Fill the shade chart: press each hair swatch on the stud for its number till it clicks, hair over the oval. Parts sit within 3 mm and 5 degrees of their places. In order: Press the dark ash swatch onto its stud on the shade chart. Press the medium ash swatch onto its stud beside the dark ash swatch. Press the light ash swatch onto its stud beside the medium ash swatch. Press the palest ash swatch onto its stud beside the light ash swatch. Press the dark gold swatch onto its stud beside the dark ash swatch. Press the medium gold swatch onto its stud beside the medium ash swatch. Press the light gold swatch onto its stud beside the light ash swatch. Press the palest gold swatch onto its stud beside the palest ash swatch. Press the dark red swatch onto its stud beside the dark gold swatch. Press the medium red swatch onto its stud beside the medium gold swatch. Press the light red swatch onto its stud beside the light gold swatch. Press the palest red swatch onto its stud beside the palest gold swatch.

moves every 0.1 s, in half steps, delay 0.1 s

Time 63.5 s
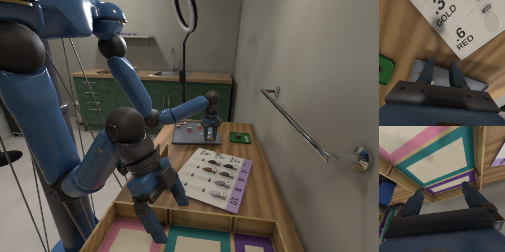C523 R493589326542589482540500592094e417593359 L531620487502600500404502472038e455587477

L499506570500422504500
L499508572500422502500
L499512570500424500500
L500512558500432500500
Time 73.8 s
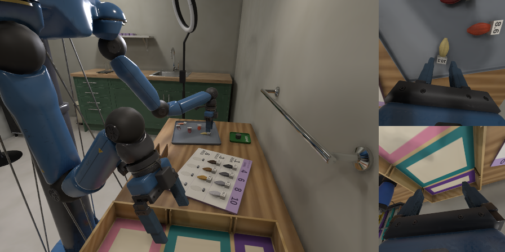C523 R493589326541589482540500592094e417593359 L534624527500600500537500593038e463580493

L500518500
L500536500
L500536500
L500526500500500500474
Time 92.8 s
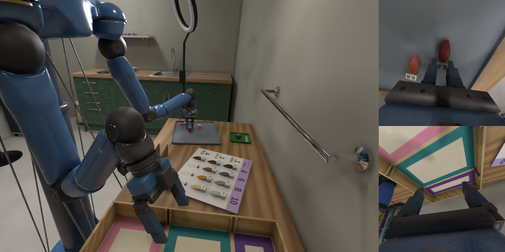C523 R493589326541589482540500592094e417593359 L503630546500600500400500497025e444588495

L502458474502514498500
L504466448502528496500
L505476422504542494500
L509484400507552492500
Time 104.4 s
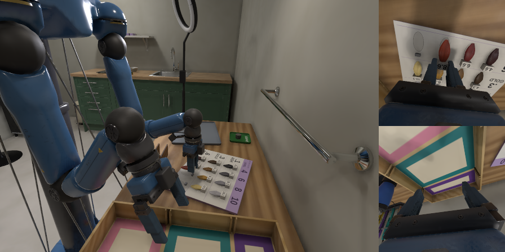C523 R493589326542589482540500592094e417593359 L506623420503600498542500591025e440591459

L502528500
L500522500
L498524502
L500528500
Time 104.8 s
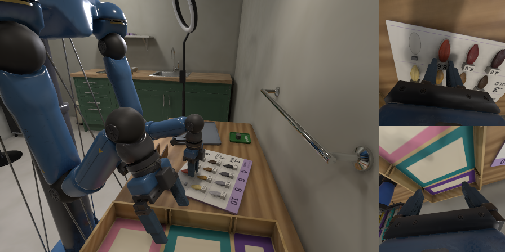C523 R493589326541589482540500592094e417593359 L506629421500600500544500590025e440591459

L502532500
L500538500
L500520502
L500500502
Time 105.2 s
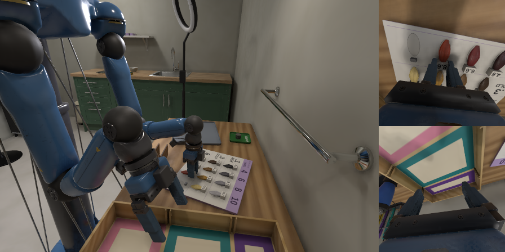C523 R492589326542589482540500592094e416593360 L506630421501600500543499590025e440591460

L500496500
L500496500500500502500
hold
R498498500
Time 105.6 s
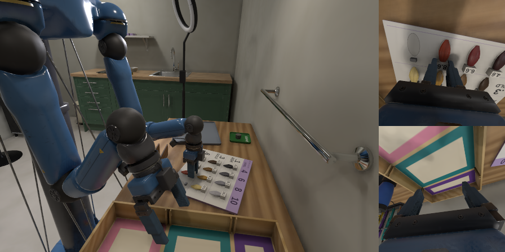C523 R493589326541589482540500592094e417593359 L507630421501600500543500590025e439591460

L500496500500500502513
hold
hold
hold
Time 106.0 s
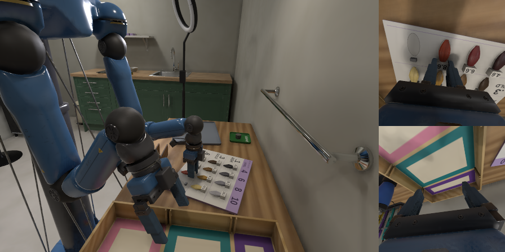C523 R493589326541589482540500592094e417593359 L506630421501600500543500590025e439591460

hold
hold
L500498500
L500484500
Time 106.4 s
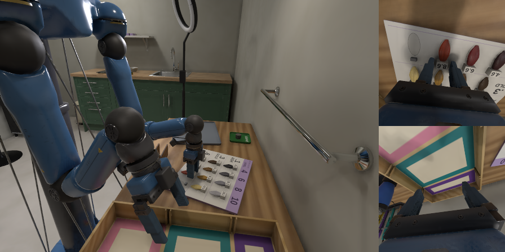C523 R493589326542589482540500592094e417593359 L507629421500600500543500590038e440591460

L500470502
L499466516498500494500
L496470534495498490500
L494478562495496490500
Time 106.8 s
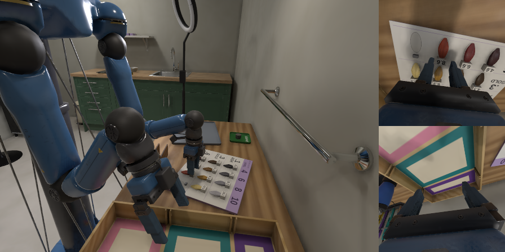C523 R493589326541589482540500592094e417593359 L507624422502600499543500590038e440591460

L494484586497494490500
L493490606499492492500
L492494618500490494500
L491498622502490496500
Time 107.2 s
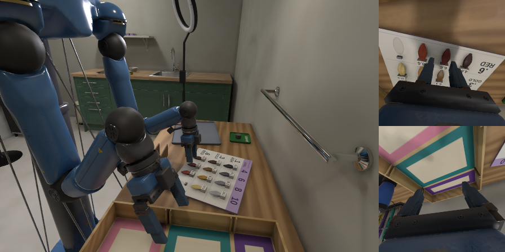C523 R493589326542589482540500592094e417593359 L505620439510599496539500592038e431593468

L491500624504492498500
L491500624506490500500
L491500624506490500500
L489502626506490500500
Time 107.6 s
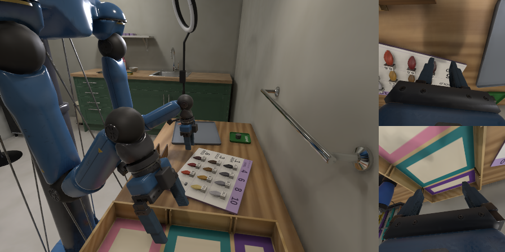C523 R493589326542589482540500592094e417593359 L503620466512599499532498595038e424594472

L491502626506490500500
L491500624506492500500
L491500624504492502500
L493500626504490502500
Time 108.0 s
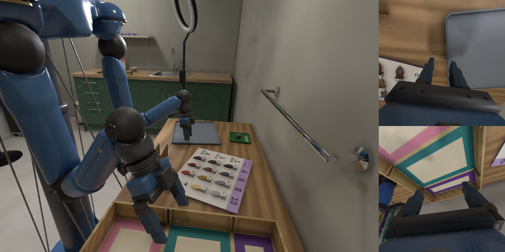C523 R493589326542589482540500592094e417593359 L501620493512599502526495596038e424594474

L493500626504490502500
L491500626504490504500
L491500626502490506500
L491502626499492508500
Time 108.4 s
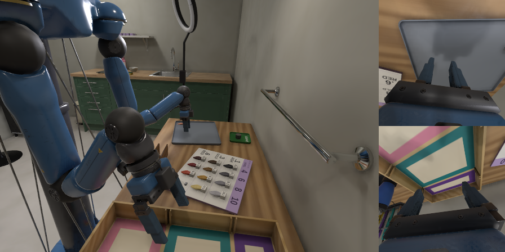C523 R493589326542589482540500592094e417593359 L499620520510599504519494598038e431593480

L493506626497492510500
L493510626495490510500
L491510622495490510500
L493510606498492506500
